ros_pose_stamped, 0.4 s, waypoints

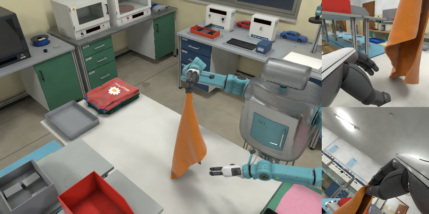R 562 -235 552, 78 37 -50, 45 22 86, 0, tips 16 40 125, 20 54 125, 5 54 126. L 554 -52 169, -17 -72 -67, -89 41 -21, 55, tips 15 -12 125, 21 -82 125, 4 -82 125. Base. Camera 1332 373 1204, -56 -57 -60, -70 72 -4
right_pose: {position: {x: 0.5618, y: -0.2353, z: 0.5516}, orientation: {x: 0.463, y: 0.733, z: 0.421, w: 0.267}}
right_gripper: {position: 0.0000}
right_thumb: {thumb_x: 0.0159, thumb_y: 0.0399, thumb_z: 0.1251}
right_index: {index_x: 0.0202, index_y: 0.0540, index_z: 0.1254}
right_middle: {middle_x: 0.0053, middle_y: 0.0545, middle_z: 0.1263}
left_pose: {position: {x: 0.5539, y: -0.0520, z: 0.1690}, orientation: {x: 0.459, y: -0.790, z: 0.294, w: 0.280}}
left_gripper: {position: 0.0554}
left_thumb: {thumb_x: 0.0152, thumb_y: -0.0116, thumb_z: 0.1248}
left_index: {index_x: 0.0213, index_y: -0.0817, index_z: 0.1254}
left_middle: {middle_x: 0.0041, middle_y: -0.0823, middle_z: 0.1251}
base: {forward: 0.0000, left: 0.0000, turn_left: 0.000}

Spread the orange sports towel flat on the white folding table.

right_pose: {position: {x: 0.5617, y: -0.2353, z: 0.5519}, orientation: {x: 0.463, y: 0.733, z: 0.421, w: 0.267}}
right_thumb: {thumb_x: 0.0195, thumb_y: 0.0733, thumb_z: 0.1079}
right_index: {index_x: 0.0191, index_y: 0.0333, index_z: 0.1157}
right_middle: {middle_x: 0.0051, middle_y: 0.0412, middle_z: 0.1191}
left_pose: {position: {x: 0.5666, y: -0.0885, z: 0.1506}, orientation: {x: 0.512, y: -0.715, z: 0.313, w: 0.358}}
left_gripper: {position: 0.0556}
left_thumb: {thumb_x: 0.0154, thumb_y: -0.0122, thumb_z: 0.1248}
left_index: {index_x: 0.0212, index_y: -0.0819, index_z: 0.1254}
left_middle: {middle_x: 0.0041, middle_y: -0.0824, middle_z: 0.1248}
base: {forward: 0.0001, left: 0.0002, turn_left: 0.000}
